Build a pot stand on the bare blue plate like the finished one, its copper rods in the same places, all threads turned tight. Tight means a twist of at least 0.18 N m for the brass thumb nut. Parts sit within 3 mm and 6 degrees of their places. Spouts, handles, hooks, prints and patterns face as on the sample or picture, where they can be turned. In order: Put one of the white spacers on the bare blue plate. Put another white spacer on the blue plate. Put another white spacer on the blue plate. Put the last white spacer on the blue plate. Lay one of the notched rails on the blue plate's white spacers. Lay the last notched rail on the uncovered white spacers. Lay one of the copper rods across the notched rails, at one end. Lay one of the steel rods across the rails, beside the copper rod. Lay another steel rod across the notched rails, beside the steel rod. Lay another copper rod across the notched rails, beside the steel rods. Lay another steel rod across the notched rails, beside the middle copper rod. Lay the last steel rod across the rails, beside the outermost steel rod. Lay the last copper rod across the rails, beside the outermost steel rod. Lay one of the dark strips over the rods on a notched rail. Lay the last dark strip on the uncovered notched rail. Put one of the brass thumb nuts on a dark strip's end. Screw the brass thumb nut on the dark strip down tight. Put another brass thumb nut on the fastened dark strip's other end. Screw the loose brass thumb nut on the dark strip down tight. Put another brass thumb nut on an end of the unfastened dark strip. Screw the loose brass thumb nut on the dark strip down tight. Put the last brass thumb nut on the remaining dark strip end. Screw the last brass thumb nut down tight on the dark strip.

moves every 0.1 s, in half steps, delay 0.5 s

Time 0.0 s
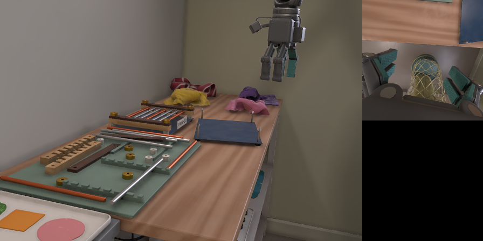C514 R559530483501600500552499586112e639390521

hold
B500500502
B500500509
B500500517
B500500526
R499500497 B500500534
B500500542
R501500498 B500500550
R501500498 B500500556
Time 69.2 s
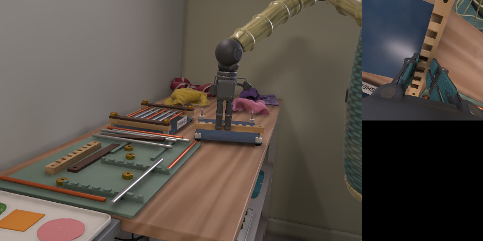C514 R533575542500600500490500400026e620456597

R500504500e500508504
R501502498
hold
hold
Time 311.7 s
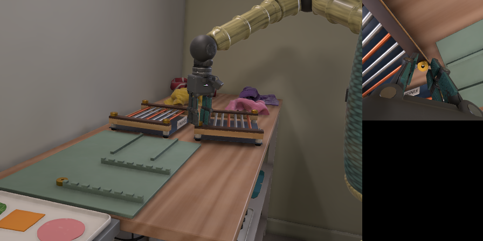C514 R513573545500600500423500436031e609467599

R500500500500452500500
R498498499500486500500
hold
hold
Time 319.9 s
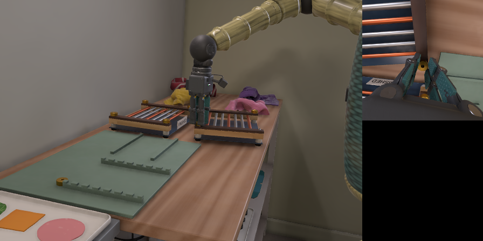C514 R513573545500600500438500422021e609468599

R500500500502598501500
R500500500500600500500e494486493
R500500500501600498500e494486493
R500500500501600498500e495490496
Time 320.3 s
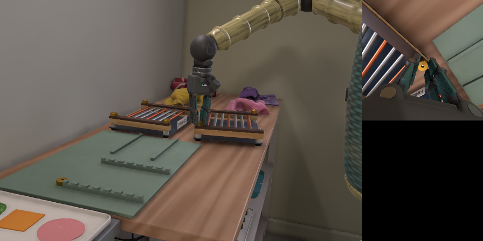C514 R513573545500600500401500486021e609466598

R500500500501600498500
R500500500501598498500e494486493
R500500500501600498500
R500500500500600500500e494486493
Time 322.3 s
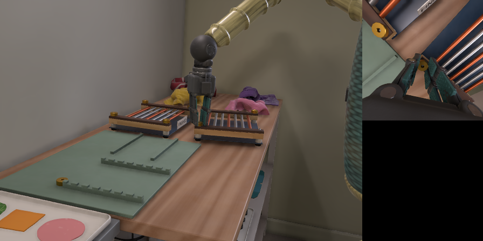C514 R513573545500600500597500525021e602446588

R500500500500530500490e500496496
R500500500500556500500
R500500500500542500500
R500500500500518500500e498498499
hold
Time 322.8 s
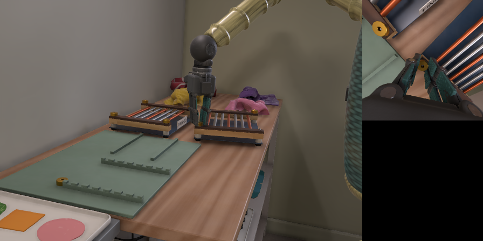C514 R513573545500600499595500533021e602447589

hold
hold
hold
R500500500500504500512
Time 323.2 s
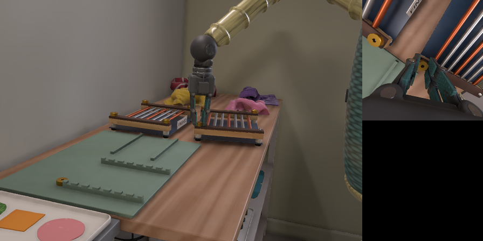C514 R513573545500600499600500508021e601445587

hold
hold
hold
R499492497
R499480497502500501500
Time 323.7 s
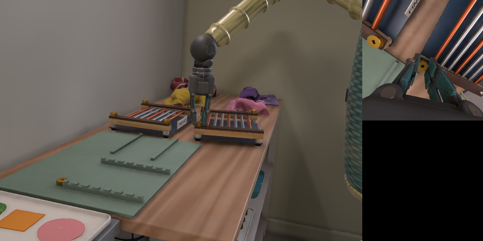C514 R513573545500600499600500507022e601445588

R492470488502490501500
R477466470501472498500e485492490
R462472454501456498518e464500487
R450486441500444500500e445506482
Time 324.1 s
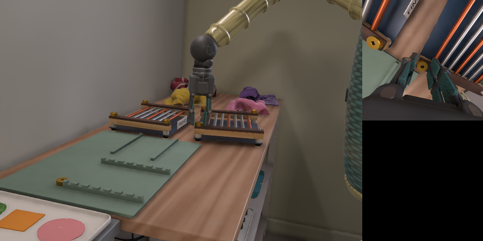C514 R513573545500600499600500505033e601445587

R444496434500436500500e434512477
R443500430500434500500e430518476
R443500430500434500500e433518475
R442500431500434500500e433518473
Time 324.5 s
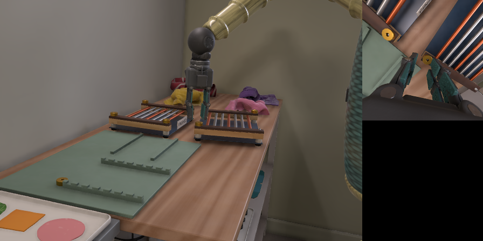C514 R508566539500600500597500525038e598443585

R442500431499434502500e436520472
R442500431499434502500e437522470
R444500432500434500500e437524468
R445500430500434500500e438526466
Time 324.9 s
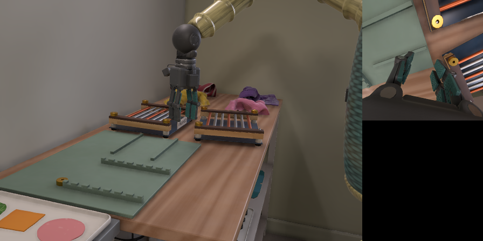C514 R496566524501600501573499568051e583446579

R443500430499434502500e439526464
R442500431499434502500e439528462
R442500431500434500500e442528461
R442502431500434500500e441530457
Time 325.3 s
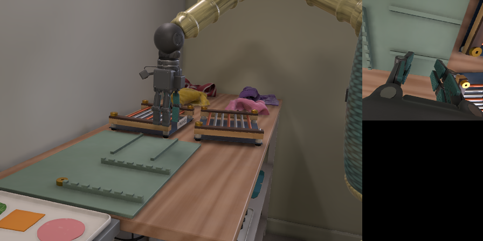C514 R483566509500600501531499595051e568451572

R442500431499436502500e444530456
R444500432499434502500e447530454
R445500430500434500500e447532453
R444500432500434500500e447534448
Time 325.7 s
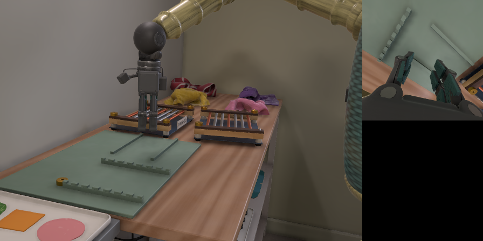C514 R471566494500600501480499598051e554457563

R442500431499434502500e449534447
R442500431499434502500e451534443
R445500430499434502500e454530440
R445500430500434500500e457534439
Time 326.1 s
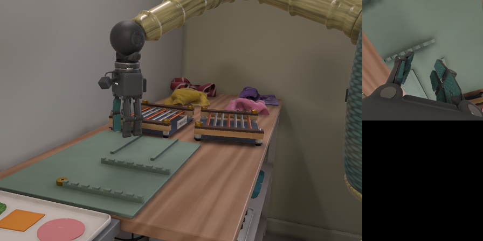C514 R458566479500600501435500576051e542464553

R444502432500436500500e456536435
R444508432499436502500e461534434
R451516441499444502500e467536441
R464530454499456502500e471540451
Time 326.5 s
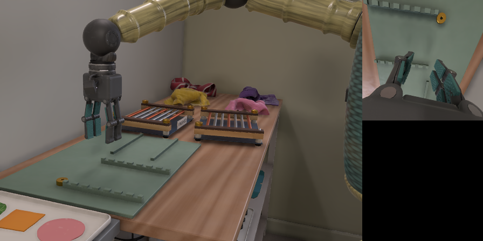C514 R446566463500600500406500535051e531471540

R476534472499472502500e482530468
R489528489499486502500e490522486
R496516499
R500508500
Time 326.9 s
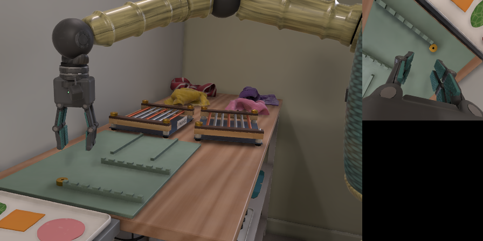C514 R434568449501600500401501489051e522480525

hold
hold
R502500501
hold
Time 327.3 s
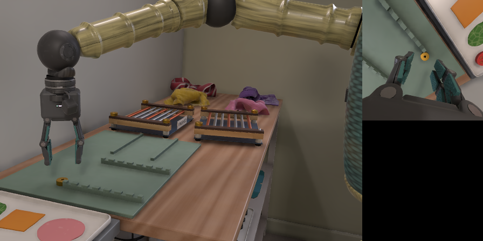C514 R431573445500600500403500475051e519485520

hold
hold
hold
R500502500
hold
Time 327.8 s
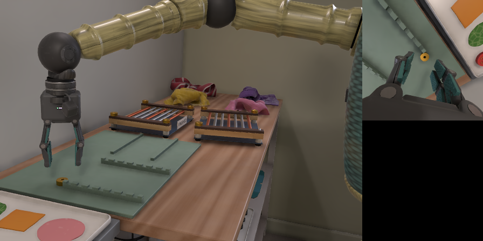C514 R431574445500600500403500475051e520485521

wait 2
R497502501500494500500
R495506502500488500500
R492516504500484500500
R492528504500484500500
R495534502502490501500
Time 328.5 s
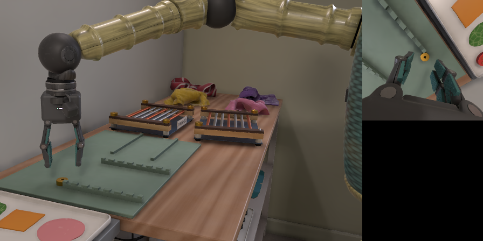C514 R431574445500600500403500475051e519485521

R499534502e496526499
R500528500e499522502
R500520500
R500508500
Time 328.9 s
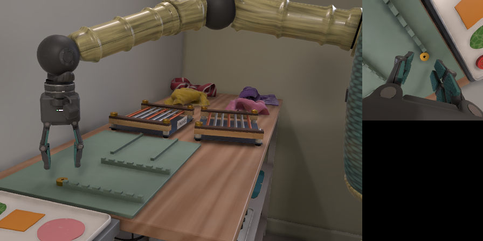C514 R430577446500600500406500466051e519488520

hold
R500500500
hold
hold
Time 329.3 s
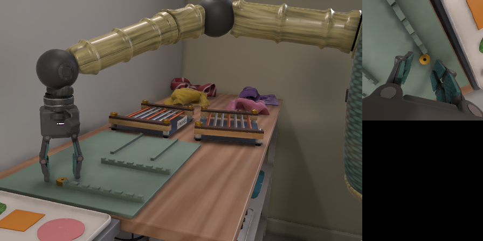C514 R429584446500600501407500463051e518492519

hold
R500500500500500500466
hold
hold
hold
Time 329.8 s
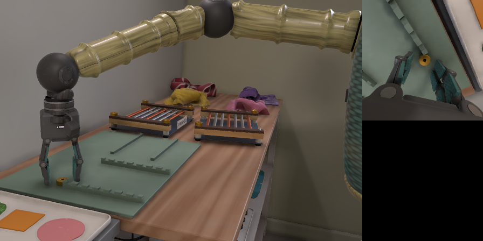C514 R429585446500600501407500464051e518492519

hold
hold
R500488500
R500466500498500499490
R504444501
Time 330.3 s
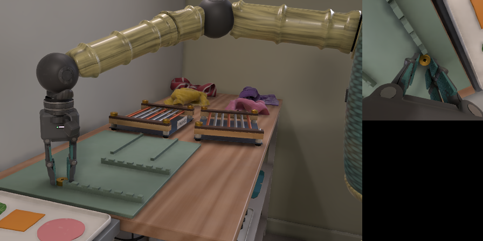C514 R429585446500600501407500464025e518492519

R507428503500498500500e510462514
R525430514500492500500e518458532
R551444534500484500500e531458561
R575462551501476498500e544464583
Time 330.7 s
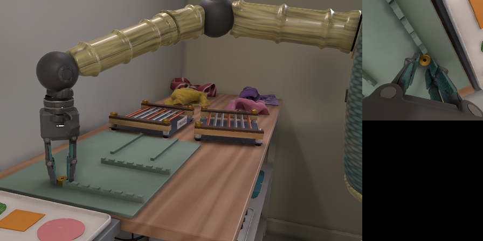C514 R429582446500600500407500464025e518490519

R589480563499470497500e552474594
R597496566499468497500e558480596
R601502566499468497500e564484597
R603502568501466498500e566486591
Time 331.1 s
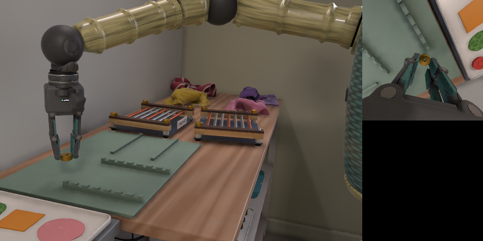C514 R435567449499600500409499458025e523481528

R601500568501466496500e568490585
R601500568501468496500e572492582
R601502566499468497500e577494580
R601502566499466497500e582496578
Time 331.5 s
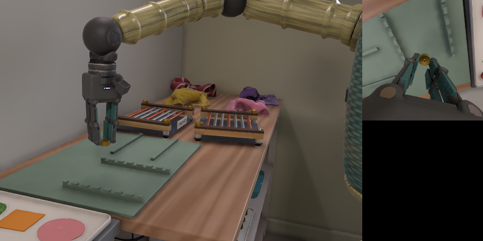C514 R455565464499600500422499438025e535475549

R601502568501466498500e584498572
R601502568501468498500e589498570
R601502568499468497500e596500568
R601502568499466497500e601506566
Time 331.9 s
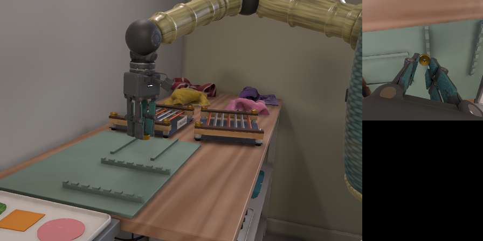C514 R477565479499600500439499420025e552473567

R601500568501466498500e605506561
R601502568501466498500e611508557
R601502566501468498500e614510549
R601500566501468498500e622512546
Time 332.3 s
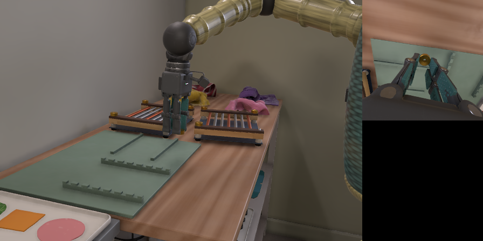C514 R498565494499600500461499408025e572472584

R601500566501466498500e631516543
R601502568501466498500e638524537
R601502568501468498500e643528528
R600502565501468496500e642528519
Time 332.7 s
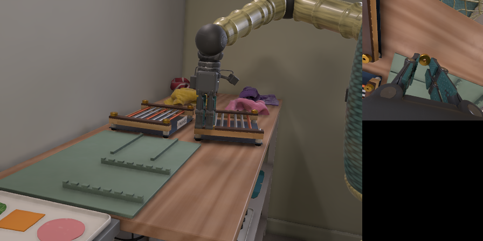C514 R520565509499600500485499401025e597474597

R597504562501468496500e643532511
R584506555501472498500e633538503
R566512542501478498500e603534498
R543514529501486498500
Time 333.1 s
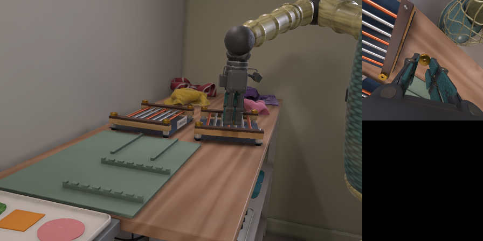C514 R542565524499600500510500401025e627479605

R522514515501492498500
R509510505
R504506501
hold
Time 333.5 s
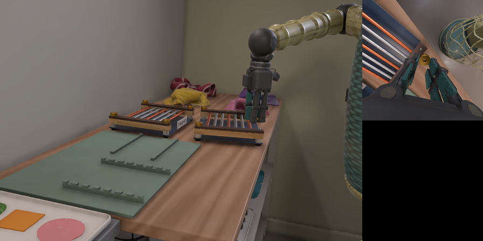C514 R560566536499600500530500405025e655486606

hold
hold
R490502498
R480506497
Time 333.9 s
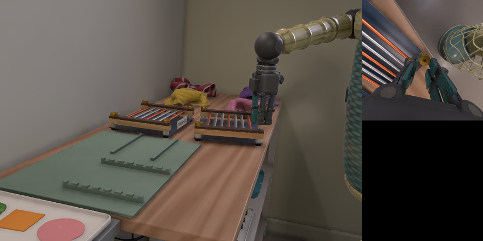C514 R563569538500600500534500406025e660489606

R480510497
R485512499
R492512499
R498512499
R501510498
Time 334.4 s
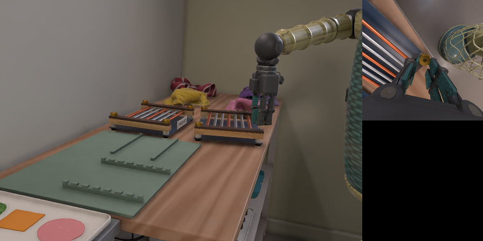C514 R562569538500600500534500406025e657488606

hold
hold
R500504500500504500500
R500504500500512500500
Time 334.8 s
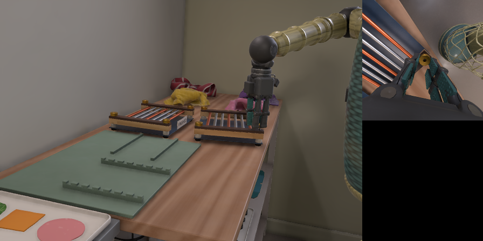C514 R559572538500600500534500406025e654488606

R499504502500524500500
R499504504500536500500
R498504506500546500500
R500502506500554500500e508508501
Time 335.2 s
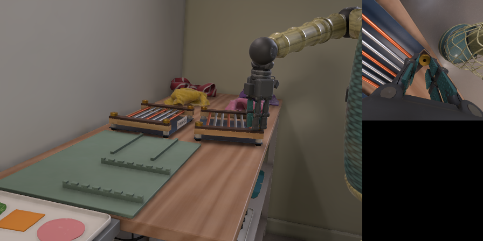C514 R559572538500600500533500406025e654488606

R500500506500554500500
R500498504500550500500
R500496504500540500500
R501496503500528500500
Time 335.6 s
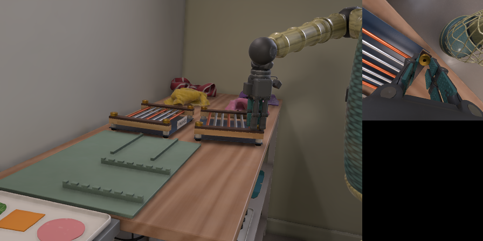C514 R559572539500600500508500400025e655487606

R500494500500518500500
R500494500500510500500
hold
R498494499500502500500
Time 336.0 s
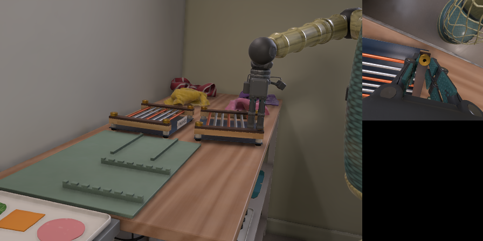C514 R559572540500600500472500404025e656488606

hold
hold
R501498498
hold
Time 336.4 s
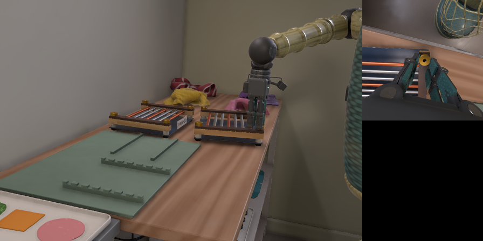C514 R559572541500600500463500407025e657488606

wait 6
R501500498500500500510
hold
hold
hold
R498498499500498500500
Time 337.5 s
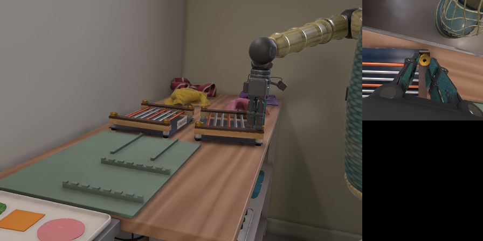C514 R559572541500600500462500407025e657488606

R500496500500494500500
R501496498500486500500
R503498497500472500500
R506498496500460500500
R508500496500448500500
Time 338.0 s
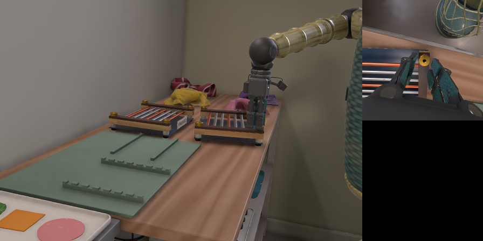C514 R559572541500600500463500407035e657488606

R508502495500442500500
R508502495500440500500e506506500
R508500496500444500500e507506498
R506500496500456500500
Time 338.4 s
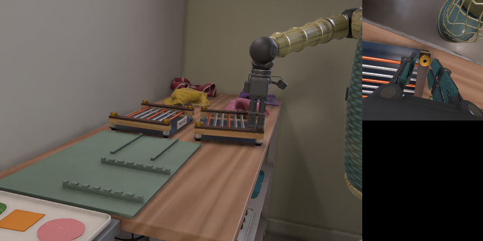C514 R560572540500600500482500402035e658488606

R504500495500468500500
R503500497500480500500
R501500498500490500500
R500498500500496500500
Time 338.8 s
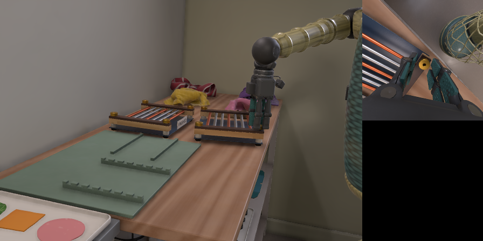C514 R562572540500600500526500403035e659488606

R500498500500498500482
hold
hold
hold
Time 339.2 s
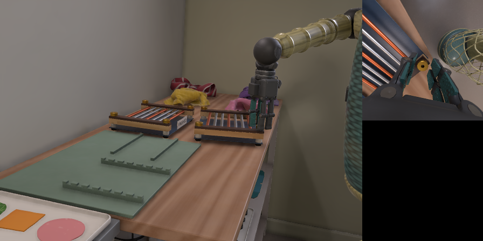C514 R563572539500600500542500409035e660488606

hold
hold
R498500499501542498490
R498500499501584498500e495504502
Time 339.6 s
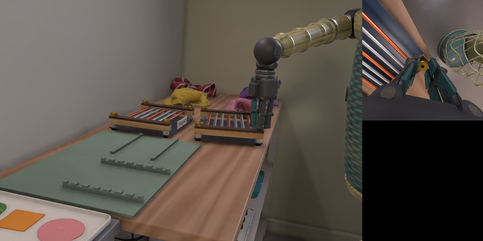C514 R563572539500600500543500410022e660488606

R499500497500598500500
R501500498500598500500
R501500498500598500500e501504498
R499500497500600500500
R499500497500600500500
R499500497501598498500e497504501
